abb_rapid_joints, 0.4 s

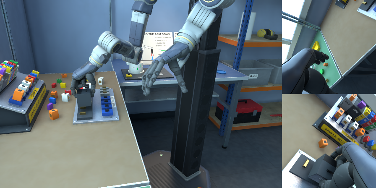R joints -1 16 -36 95 -22 -88 57, 475 -70 886, 0 0 -100, 93 -38 0, 31, tips 15 15 125, 15 77 125, 7 45 62, -10 42 56, -22 42 51. L joints -81 30 116 142 0 -93 -77, 341 280 1004, 15 36 -92, -92 38 0, 96, tips 15 12 123, 21 -106 124, 4 -106 125, -13 -107 122, -28 -104 102. Torso joints 658. Base. Camera 727 716 1244, -52 -75 -40, -83 56 3
T_ROB_R: MoveAbsJ [-1.2,15.9,-36.1,94.7,-22.3,-87.8,56.9], vmax, fine, tool0;
T_ROB_R: g_MoveTo 31.3;
T_ROB_R: Set_thumb [14.5,14.8,124.6];
T_ROB_R: Set_index [15.2,76.9,125.3];
T_ROB_R: Set_middle [6.6,45.3,62.4];
T_ROB_R: Set_ring [-9.8,42.4,56.1];
T_ROB_R: Set_little [-21.9,41.7,50.6];
T_ROB_L: MoveAbsJ [-80.6,30.2,115.8,141.8,0.3,-93.2,-77.3], vmax, fine, tool0;
T_ROB_L: g_MoveTo 96.0;
T_ROB_L: Set_thumb [15.0,12.0,123.1];
T_ROB_L: Set_index [21.1,-105.7,124.2];
T_ROB_L: Set_middle [4.0,-106.2,125.3];
T_ROB_L: Set_ring [-12.5,-106.9,121.5];
T_ROB_L: Set_little [-28.1,-104.4,102.2];
Set_torso [657.6];
Set_base [0.0,0.0,0.0];

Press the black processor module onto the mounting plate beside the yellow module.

T_ROB_R: MoveAbsJ [-0.8,14.7,-36.0,94.4,-22.8,-86.3,56.9], vmax, fine, tool0;
T_ROB_R: g_MoveTo 16.2;
T_ROB_R: Set_thumb [18.0,52.9,113.5];
T_ROB_R: Set_index [19.4,39.8,113.3];
T_ROB_R: Set_middle [6.6,45.0,62.6];
T_ROB_R: Set_ring [-9.9,41.8,56.8];
T_ROB_R: Set_little [-21.6,41.7,50.5];
T_ROB_L: MoveAbsJ [-80.6,30.2,115.8,141.7,0.3,-93.1,-77.4], vmax, fine, tool0;
